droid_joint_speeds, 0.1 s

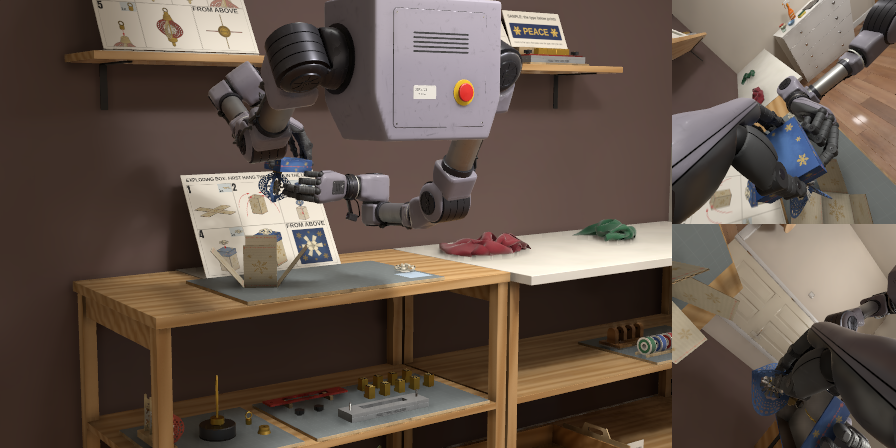R joints 27 5 59 -83 88 -11, 582 -55 246, 66 75 11, -74 67 -5, 0, tips 15 41 124, 21 53 125, 5 52 125, -12 43 56, -28 40 51. L joints 58 -14 55 -150 104 110, 591 -61 315, 0 0 -100, 2 100 0, 83, tips 15 -1 125, 25 -101 126, 5 -97 126, -15 -98 122, -38 -94 107. Torso joints 590. Base. Camera -1486 1082 443, 85 -52 -12, -52 -85 0

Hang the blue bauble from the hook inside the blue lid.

[0.00, 0.00, 0.00, 0.00, 0.00, 0.00, 1.00, 0.000, 0.000, 0.000, 0.000, 0.000, 0.000, 0.000, 0.000, 0.000, 0.000, 0.000, 0.000, 0.000, 0.000, 0.000, 0.00, 0.00, 0.00, 0.00, 0.00, 0.00, 0.29, 0.000, 0.000, 0.000, 0.010, -0.004, -0.001, 0.000, 0.000, 0.000, 0.000, 0.000, 0.000, 0.000, 0.000, 0.000, 0.000, 0.000, 0.000, 0.00]
